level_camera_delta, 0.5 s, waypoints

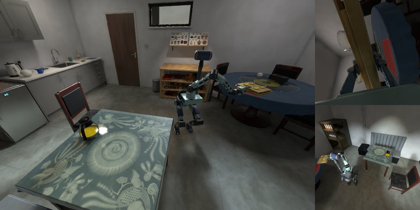R 1193 647 1443, 94 -1 34, 1 100 1, 41. Base. Camera 1579, 0 52 85, 100 1 0

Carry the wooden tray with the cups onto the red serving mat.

R564494657502478495460 B500500500
